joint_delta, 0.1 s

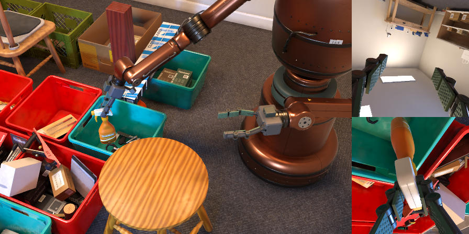R joints 16 41 15 42 31 -41 19, 452 -850 433, 31 -36 -88, 77 64 0, 23. L joints 35 12 -51 93 14 -8 13, 637 -218 783, 50 -86 0, 86 50 0, 82. Torso joints 257. Camera 1554 -28 1776, -64 -26 -72, -38 93 0

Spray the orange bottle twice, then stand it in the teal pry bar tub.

R509499495483504507494489 L500501500500501502500500
